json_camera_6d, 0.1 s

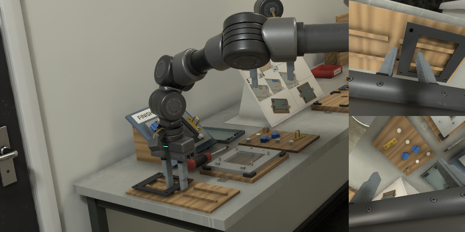R 292 -107 1649, 11 96 27, -93 20 -32, 110. L 6 170 1414, 11 96 27, -76 -9 64, 37. Base. Camera 560, -11 -96 -27
{"right": {"position": [0.292, -0.107, 1.649], "rotation": [0.363, 0.211, -0.907, -0.925, 0.198, -0.324], "gripper": 0.110}, "left": {"position": [0.006, 0.170, 1.414], "rotation": [-0.636, 0.275, -0.721, -0.764, -0.088, 0.639], "gripper": 0.037}, "base": [0.000, 0.000, 0.000]}

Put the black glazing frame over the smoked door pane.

{"right": {"position": [0.292, -0.107, 1.649], "rotation": [0.363, 0.211, -0.907, -0.925, 0.198, -0.324], "gripper": 0.110}, "left": {"position": [0.006, 0.170, 1.414], "rotation": [-0.636, 0.275, -0.721, -0.764, -0.089, 0.639], "gripper": 0.000}, "base": [0.000, 0.000, 0.000]}
